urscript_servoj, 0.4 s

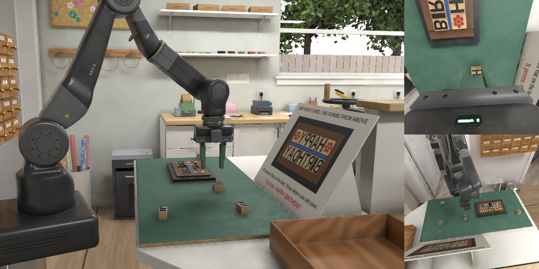R joints 2 36 91 1 54 -76, 528 -76 83, 0 1 -100, 96 -28 -1, 46. Torso joints 482. Camera -27 -1054 355, 46 87 -16, 88 -47 0
servoj([0.0262, 0.6217, 1.5851, 0.0105, 0.9377, -1.3246])
rq_move(148)
set_torso([0.482])

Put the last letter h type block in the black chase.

servoj([0.0885, 0.6541, 1.5634, -0.0014, 0.9230, -1.3862])
